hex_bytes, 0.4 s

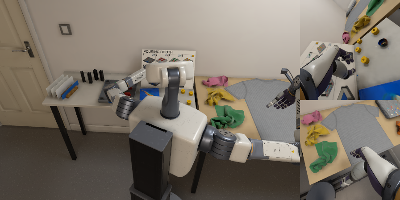R 657 772 865, -54 84 3, 68 42 60, 96, tips 15 -12 123, 21 106 124, 4 106 125, -13 107 122, -28 104 102. L 128 961 1316, 16 95 28, -97 21 -13, 22, tips 15 -28 124, 24 -64 125, 7 -65 125, -10 -40 66, -21 -39 60. Base. Camera 1846, 0 65 76, 100 1 0

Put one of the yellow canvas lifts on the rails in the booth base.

80080080080080080000080080080080080080080080080080080080080080080081679A84F71C9177E29457FC8B17FF80073F80080074B801800800800800800800800800800
